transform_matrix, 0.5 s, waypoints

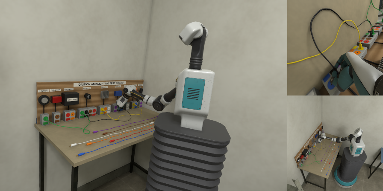R 571 -526 44, 29 -63 -72, 42 76 -49, 2, tips 18 35 106, 18 58 108, 7 45 62, -10 43 56, -22 42 50. Base. Camera 36 996 555, 21 -95 -22, -96 -24 12
matrix: -0.859 0.420 0.293 0.571 0.157 0.761 -0.630 -0.526 -0.488 -0.495 -0.719 0.044; gripper: 0.002; thumb: 0.018 0.035 0.106; index: 0.018 0.058 0.108; middle: 0.007 0.045 0.062; ring: -0.010 0.043 0.056; little: -0.022 0.042 0.050
base: 0.000 0.000 0.000

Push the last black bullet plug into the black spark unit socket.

matrix: -0.861 0.418 0.290 0.579 0.154 0.758 -0.634 -0.531 -0.485 -0.501 -0.717 0.044; gripper: 0.000; thumb: 0.018 0.039 0.104; index: 0.019 0.053 0.105; ring: -0.010 0.042 0.056
